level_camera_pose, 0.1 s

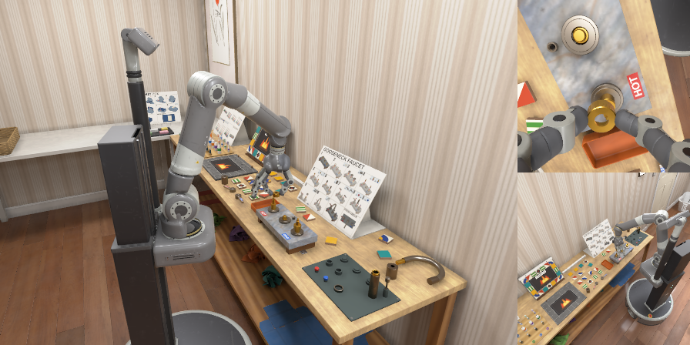R 65 657 1363, -3 100 0, -100 -3 -3, 24, tips 0 -27 176, 30 94 177, 0 21 178, -30 95 176. Base. Camera 822, -1 39 92, 100 1 0
R516664591497600500400497497024t500500500i500500500m500500500r500500500 B500500500

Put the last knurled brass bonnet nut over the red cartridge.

R514664595497600500400497491009t500509497m500487496
